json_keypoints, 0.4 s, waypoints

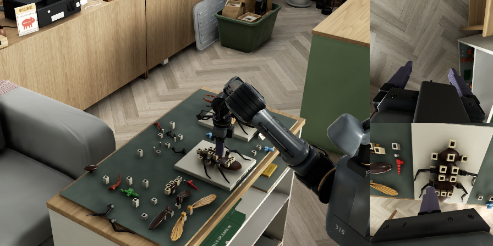R 121 -634 956, 3 3 -100, -78 -62 -5, 0. L 462 -37 707, 0 0 -100, 0 -100 0, 94. Base. Camera 1135 634 2110, -47 -70 -54, -84 55 2
{"right": {"points": [117.2, -637.7, 1076.4, 129.3, -628.0, 956.9, 113.6, -640.5, 956.0]}, "left": {"points": [462.0, -37.1, 827.1, 462.1, -94.0, 707.0, 462.1, 20.0, 707.1]}, "base": [0.0, 0.0, 0.000]}

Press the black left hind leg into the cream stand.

{"right": {"points": [121.0, -640.4, 1048.3, 129.2, -633.9, 928.4, 113.6, -646.5, 928.3]}, "left": {"points": [461.5, -36.7, 826.9, 461.5, -93.6, 706.9, 461.5, 20.4, 707.0]}, "base": [0.0, 0.1, 0.000]}
